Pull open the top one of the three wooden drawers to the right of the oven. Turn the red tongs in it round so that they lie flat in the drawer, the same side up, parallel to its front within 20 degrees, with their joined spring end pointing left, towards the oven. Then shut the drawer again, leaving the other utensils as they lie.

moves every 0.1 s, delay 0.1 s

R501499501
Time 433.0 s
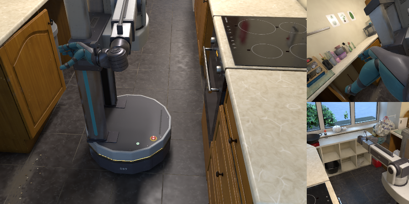C539 R410638486407529478473484595093t515490622i521603619m504605623r487605619l472601598e464633497

R507502498500497501500
R515508494501492501500
R527514489501484502500
R536519485502478503500
R542523483502474504500
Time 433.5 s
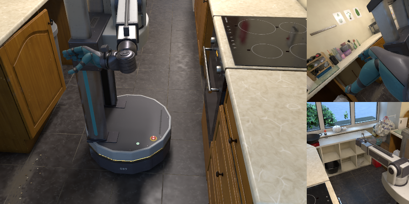C539 R420644481412526460455481587093t515490622i521603619m504605623r487605619l472602598e474639503

R543523482502472503500
R543523482502471503500
R543522482502471503500
R544521482503471503500t500504500i500497501m500496500r500496500l500498501
R545521482503471503500t500507500i500494502m500493500r500493500l500495503
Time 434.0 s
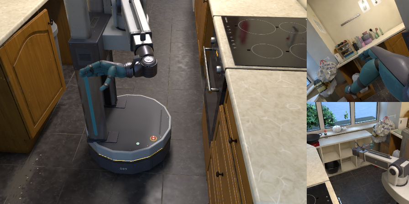C539 R443656469442524422419474553093t515491622i521603619m504604623r487604620l472601599e489651519

R545520482503471502500t500510500i500491503m500490500r500490500l500493504
R544519482503472502500t500511500i500490503m500489500r500490500l500494503
R545519484504472502500t500511500i500489502m500489500r500489500l501493503
R546519484504472501500t500511500i500489501m500489500r500489500l501492503
R546519486504473501500t500510500m500489500r500489500l500491503
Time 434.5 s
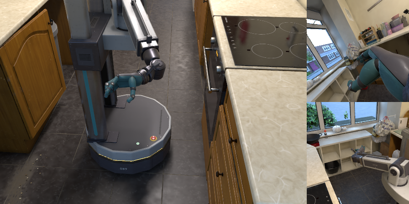C539 R469667459485527405405469506065t515507622i521587623m504588623r488588620l472590604e493659529

R546518487504473501500t500507500i500494500m500495500r500496500l500496501
R547518488505474501500i500498500m500499500r500496500l500497501
R548518489506474501500t500506499i500492500m500497499l500497501
R548518490506474501500t500495500i500498500m500498500r500499500l500503499
R548518491506475500500t500497500m500498500r500499500l500501500
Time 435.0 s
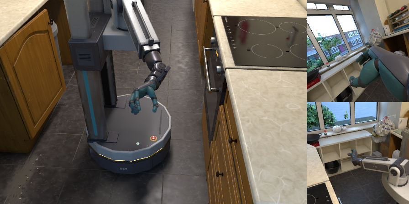C539 R495677453529535411414468460049t515515622i521578623m504580623r488581620l472584606e495664532

R548518492507476500500t500499500i500501500l500498501
R548518493507476501500t501516498i500492500m500496500
R549518494508475501500t500501500i500501500m500500501l500499500
R549518494509475501500t500503500i500499500m500499500l500499500
R549517495510476502500t499494501i500505500m500502500
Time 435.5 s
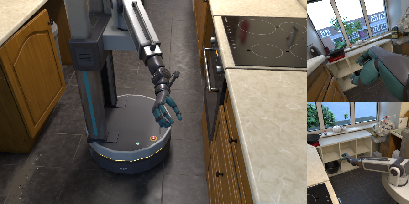C539 R522688449562546437441476423045t515518622i521578623m504579623r488580620l472583606e498667525

R550516495510476502500t500497500
R552514494511476503500
R551513494513476504500
R545510494513479505500
R535505495510484505500
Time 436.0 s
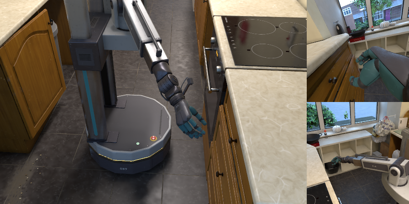C539 R547696448577559474475490404050t515515622i521580623m504580623r488580620l472582606e503666513

R525502496507489504500
R518500496505492503500
R512500497504495502500
hold
hold
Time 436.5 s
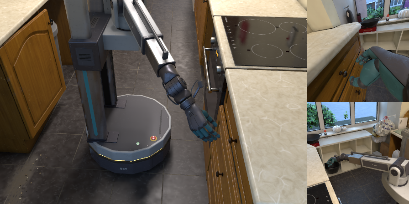C539 R558697447576565494492501400050t515515622i521580623m504580623r488580620l472582606e510662501

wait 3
R502499500
hold
hold
R502500501m500499500l500502500
R506504500t500503500i500496500m500496500r500496500
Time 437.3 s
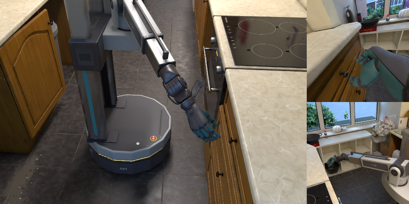C539 R558697447576565494492500400050t515515622i521580623m504580623r488580620l472583606e510662501

R512508500t500504500i500495500m500495500r500495500l500498501
R519513499t500504500i500495500m500495500r500495500l500493501
R524517499i500496500m500496500r500496500l500496501
R526519499l500497501
R525518499t500501500l500497501
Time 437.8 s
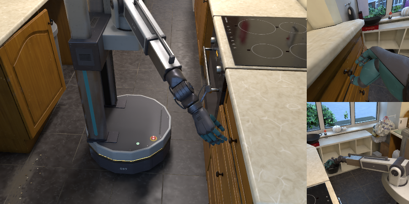C539 R568704446576565494492500400039t515519622i521573623m504573623r488574620l472579607e519669499

R521514500t499500500i500499500
R516511500t500506499i500496500m500497500r500495500l500493501
R511508500t500501500i500499500m500498500r500498500l500498500
R508505500t500503500i500496500m500495500r500495500l500497500
Rt500503501i500495500m500495500r500494500l500498500
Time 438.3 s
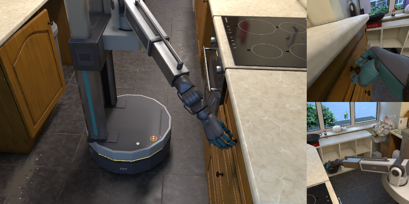C539 R575710446576565494492500400033t515522621i521571623m504571623r488571620l472573608e525673498

Rt500504500m500495500r500494500l500496500
Rt500504500i500494500m500495500r500494500l500495500
Rt500505500i500495500m500495500r500494500
Ri500495499m500499500r500494500l500495500
Rt500505500i500495499r500494500l500494500
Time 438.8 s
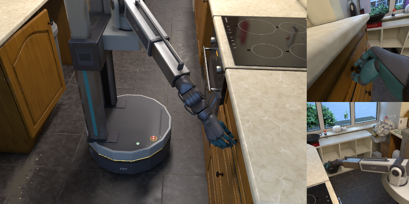C539 R576710446576565494492500400020t515529622i521562623m504565624r488560620l472566608e526674498

Rt500505500r500494500l500494500
Rt500505500i500499500r500494500l500494500
Rt500503499i500503500m500497499r500502499l500498500
Rt500509496i500499499m500495498
Rt501515494i499495499m500493498
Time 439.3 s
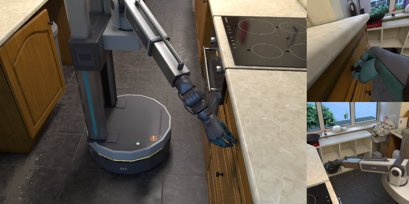C539 R576710446576565494492500400015t516533622i521561622m504565623r488557619l472560608e526674498

Rt500509496i500497499m500495498
Rt500509497i500498500m500494498
R500500500t500511496i500496499m501493497
R499500500t500514494i499494498m501492497
R496499500t500517493i499493498
R491499501t500518493i499493498m500491497
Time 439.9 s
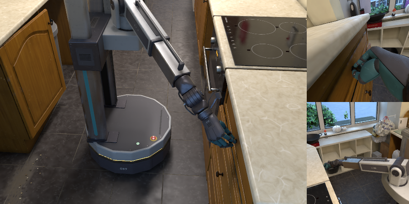C539 R576710446576565494491500400009t517536620i521557622m504564623r488558619l472560608e526674498

R482499502t499517493i500493498m500490497
R473500502t498517493i500490497m500488496r500499500l500499500
R460500503t498517493i500489496m501487495r500497500l500497500
R449499504m501487495
R443499505t497518492
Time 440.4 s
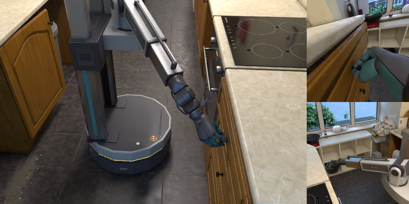C539 R562710447576564493491500400005t518539620i521555621m504563623r488556619l472558608e511673500

R442500505
R442500505i499493498m501487495
R442500506500499500500
R443500506
R443500505
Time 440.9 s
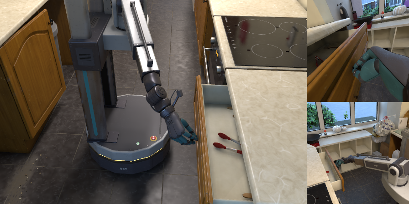C539 R532710449577564493492500400004t517540620i521555621m504564624r488555619l472557608e485673504

R444500505t497516493i500492497m500485494
R444500506
R443500506
R444500506
R444500506
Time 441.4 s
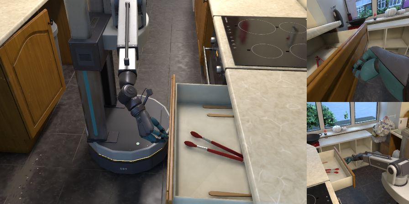C539 R502710452577564493492500400004t517540620i521555621m504563624r488555619l472557608e461673507

R445500506
R455500505
R467500504t496515493m501484492
R478500503
R484500503
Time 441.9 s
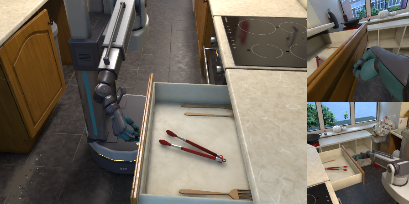C539 R479710453577564493491500400004t516540620i521555621m503564624r488555619l472557608e443673509

R492500503
hold
hold
hold
Rt497512495i500495499
Rt495500500i500509502m501492497r500497499l501499500
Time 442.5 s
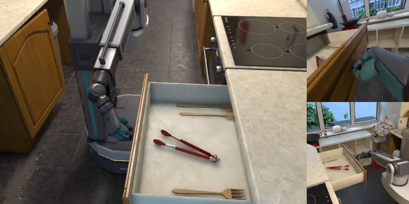C539 R475710454576564493491500400004t516540620i521555621m503564624r488555619l472557608e441672509

Rt496482504i501525503m501511501r502487490l504492497
Rt498462504i502540500m501527501r503478474l509481486
Rt498457501i503539497m501539499r503481467l509478472
Rt502468498m502530498r501490472l506485470
Ri501512496r501497487
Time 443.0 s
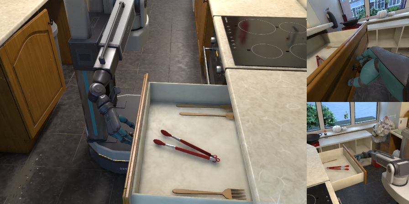C539 R475710454576564494492500400087t514497624i524598621m505600624r491532585l481533583e442672509

Rt502492498r500499496
Rt501497499r500500498
R498495500t500502499i500495501m500497499r500500496l501500496
R493486500500500501500t499507500i500492503m500494500
R489473500501501505500t500509500i500491503m500491500
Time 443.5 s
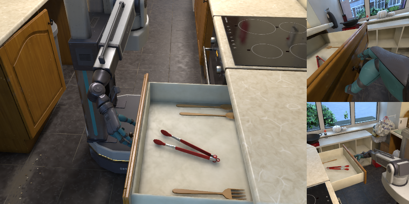C539 R474707454576565494492500400091t515494622i524598621m506602623r491531579l481532571e440670509

R487460501503502509500t500510500i500494502m500490500
R491452501504503512500t500504500i500498501m500496500
R497449500504504514500t500504500i500497501m500496500
R510452498504505516500t500510500i500494501m500495500r500500498l501500499
R525458497503506516500t499500500i500499500m500499500r500501500l501500500
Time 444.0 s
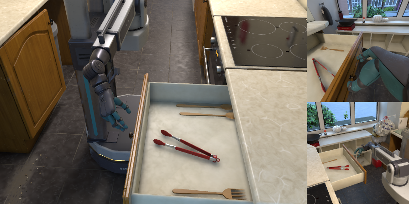C539 R470686454562578495486504401075t515503622i524592622m506593623r491531578l481532570e443649510

R538468497503505515500t500503500i500498500m500498500r500501500
R547479496502505514500t500497500i500502500m500501500r500500501
R551490496501505512500
R552499496500505511500
R551508497500506511500
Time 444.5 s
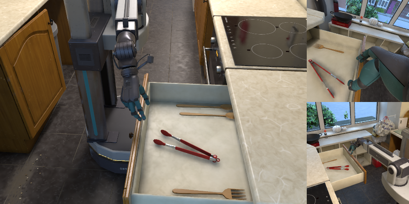C539 R493675452538592493474503403072t515504622i524591623m506591623r491532579l482532570e476630508

R549516497501507510500
R544524497502508509500
R540531497503508509500
R537534498503509508500
R535537498503510508500
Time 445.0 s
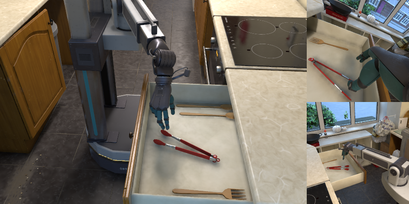C539 R515689450520598493460502409072t515504622i524591623m506591623r491532579l482532570e505640504

R530534498502509507500
R523527499501506506500
R515520500501503504500
R508514500
R504510501
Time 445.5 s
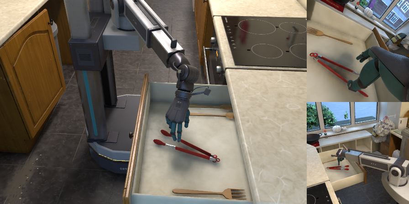C539 R526703449511599494451500413072t515504622i524591623m506591623r491532579l482532570e520651500

R502504501
hold
hold
R502506500
R503514500
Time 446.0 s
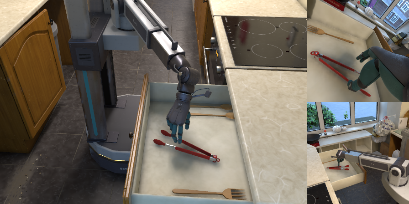C539 R526705449511599494451500413072t515504622i524591623m506591623r491532579l482532570e520652500

R503523500
R503528500500499501500t500502500i500498500m500498500
R503525500t500505500i500495501m500495500
R502520501
R502514501t500507500i500496501r500500498
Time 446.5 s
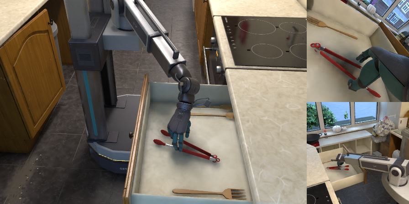C539 R527718449510599494452500413064t515508622i524587623m506587623r491532579l482532570e521663500

R501509500t500499500i500501500r500500499
R501504500t500499500i500501500
Rt500509499i500497500m500493499r500499498l501500499
Rt500500499i500502500m500499500r500499500l500501501
Rt500502500i500500499m500497500l500501501
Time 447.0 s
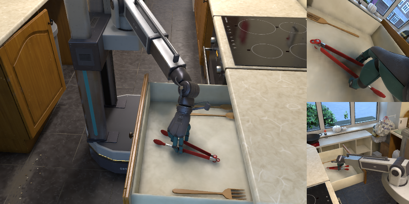C539 R527720449510599494451500413055t515514622i524585623m506583623r492531578l482532570e521665500

Rt500500501i500498499m500496500
Rt500501500i500496500
Rt500503500i500494500m500495500r500500499
Rt500503500i500492500m500501500
Ri500494500
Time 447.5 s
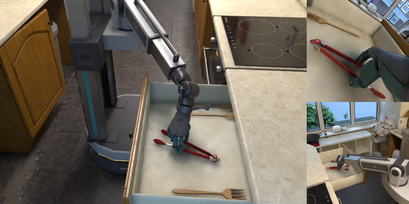C539 R527720449510599494451500413050t515514622i524580623m506580623r491531578l482532571e521665500

Rt500503500i500495500
Ri500500501
Rt500503500i500501500
Rt500498500
Rt500509498i499492499m500494499r500500498l501500499
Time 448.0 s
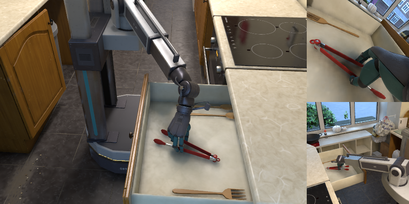C539 R527720449510599494451500413048t515517622i524578623m506582623r492531578l482532571e521665500

Rt501521495i499486499m500488498r500499496l501499496
Rt502529490i498482497m500485496r500499496l502499496
Rt503524492r500499496l502499496
Rt502518494i498483496m500487497r500499496l502500496
Rt501509498i499484496r500499496l501499496
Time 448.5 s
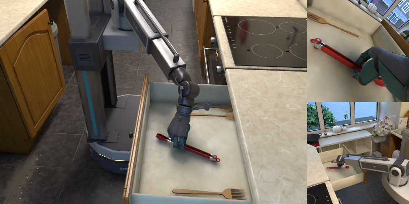C539 R527720449510599494451500413009t516540616i522564621m506565619r492530573l483531565e521665500

Rt500505500i499487497r500499496l501499496
Rt500503500i500490498m500497500r500499496l501499496
Rt501507499r500499496
R501496500t502510497i499492499m500497500r500499496l500500498
R501492500t503511496m500496500r500499496l500501498
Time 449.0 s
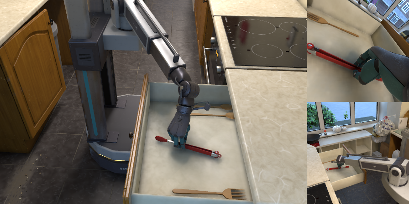C539 R527720449510599494451500413007t514537619i523558622m506561620r492528568l484530559e521665500

R501487501t503512496i498491498m499494499r500500496
R501483501t503513496i499489497m499493499l500501499
R501482500t503516494i499489496m500493498
R501485500t504519492i498488496m500492497r500501498
R501491501t504522490i497487495m500491496r500501498
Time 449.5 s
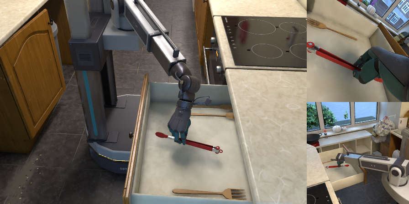C539 R527712449510599494451500413006t515537620i524557622m506559621r492528565l483531557e521658500

R501497501t504523489i497486495m499490495
Rt504524489i497484494m499489495
hold
R501499500500499500500
R501499500500493500500
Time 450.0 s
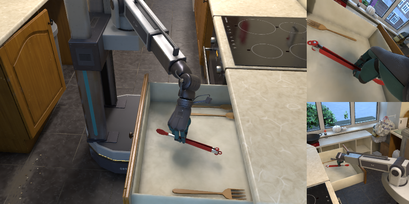C539 R527711449510599494452500412005t515538621i522558622m506559621r492529564l483531557e521658500

R501499500500486500500
R500500500500478500500
R500500499500471499500
R501499499500468499500
R501498499500467499500
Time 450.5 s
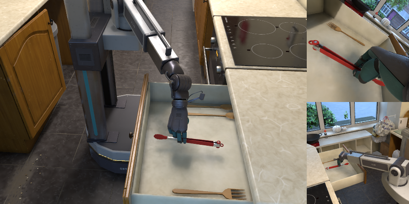C539 R527712448512599499493500400005t515538621i521558622m506558621r492529564l483531557e510658500

R500499499500468500500
R500499499500467499500
R501499499500467499500
R501499498500467499500
R501499498500467499500
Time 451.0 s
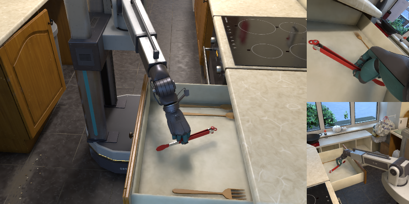C539 R527712448510599506550500413005t515538621i521558622m506558621r492529564l483531557e498658491

R501499499501467499500
R501499499501468499500
R502499499501467499500t503523489i499483494m500491496
R501499499501467500500
R501500500501468500500
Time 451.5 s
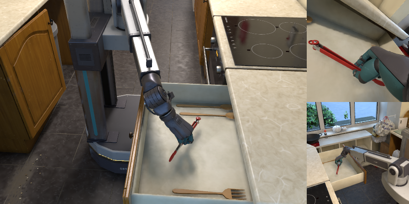C539 R527712447505599511590500457005t515537621i523557622m506559621r492529564l483531557e493658475

R501504500501472499500i498485495
R501509500501477499500
R501513500500485500500
R501515500500492500500i497488496m499489495
R501513501
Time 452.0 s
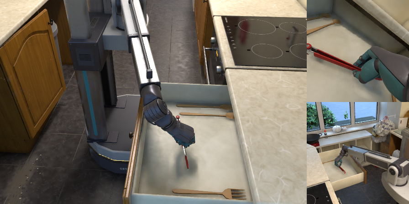C539 R527717447501599512600500491005t514537621i525556621m507559622r492529564l483531557e493664464

R501509501
R501504501
hold
hold
Rt505524488
hold
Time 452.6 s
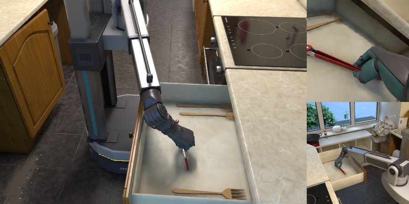C539 R527720447501599512600500492005t514537621i524556621m507559622r492529564l483531557e493666464

hold
R500499501
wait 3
Rt503513495i498494498m499494497
R501498501t499500500i499500500m500501500r500500499
Rt500499500i500501500r500500499
Rr499500500
Rt501501499i501500500m500500499r499500500
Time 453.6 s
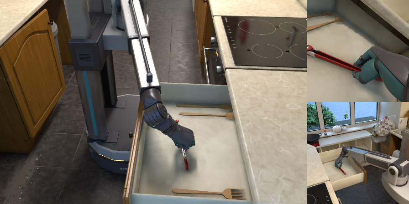C539 R527720447501599512600500492013t513532622i524559622m507562622r492529564l483531557e493666464

Rt501502499m500500499r500500499
Rt501499499i500503501m500504500r500500501
Rt502496499i499511501m500509500r500500505l499501504
Rt502492499i499515500m499513500r499501510l500500506
Rt503490499i499515499m499515500l500500510
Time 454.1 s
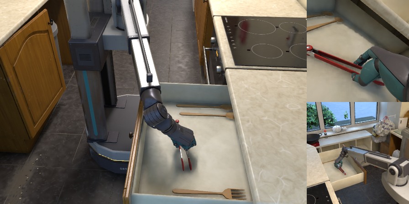C539 R527720447501599512600500492034t514523622i525570624m507573622r492529570l482532560e493666464

Rt502489499i497517497m499516499r500502507l500501507
Rt502488499i497516496m499516499r500502504l500501506
Rt500489500i499511499m500510500l500500504
Rt499493501i501501502m500504501r500501501l500500503
Rt499498501m501498501r500500501
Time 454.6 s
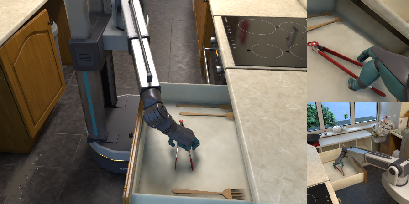C539 R527720447501599512600500492070t516506621i522590622m506593622r492532578l482532569e493666464

Ri501498501m500497501
Rt500501500m500496500l500501501
hold
hold
R501489500
R500477500500501500500
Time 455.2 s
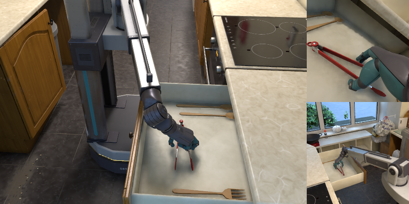C539 R527719447501599512600500492066t515507622i523588623m506588623r492531579l482533570e493664464

R493464501502506498500
R485457502503512496500
R477455503505517494500
R473457504506521492500
R470458504506524491500
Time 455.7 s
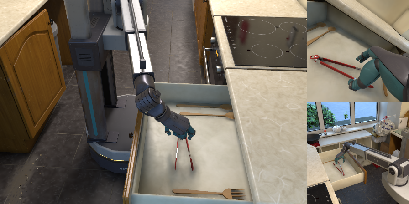C539 R520699448511598516596494472066t515507622i523588623m506588623r492531579l482533570e481648470

R469459504506525490500t500501500i500501500m500498500
R465462505507525490500t500504500i500498500m500495500
R462466505507525490500i500494500m500495500
R458473505507525489500t500504500i500496500m500495500
R454481505506525488500i500497500m500496500
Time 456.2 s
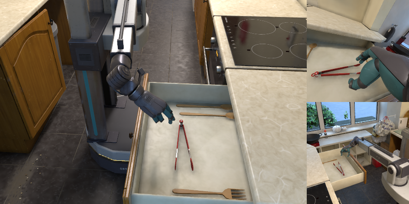C539 R502679450537592516571484432059t515510622i523584623m506584623r492531579l482533570e459638485

R451491506506525488500t500502500i500497500
R450500507506524488500t500502500
R451510507506524488500i500501500
R454520507507523489500t500510499i500496500m500494499r500499498l500500499
R463532507508522489500t499500500i501500500m500499500r500500499l500500501
